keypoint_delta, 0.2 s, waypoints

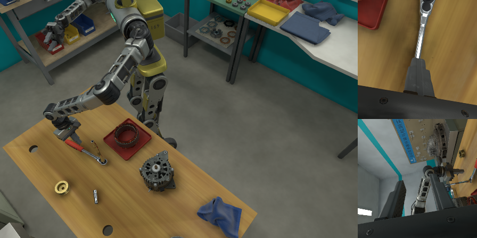R -678 844 1068, -7 0 -100, 0 100 0, 40. L -496 1075 626, 26 95 -16, -53 1 -85, 0. Base. Camera 1176, 0 82 58, 100 0 0

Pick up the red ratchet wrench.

R500500500 L491508501484498464524498534 B500500500
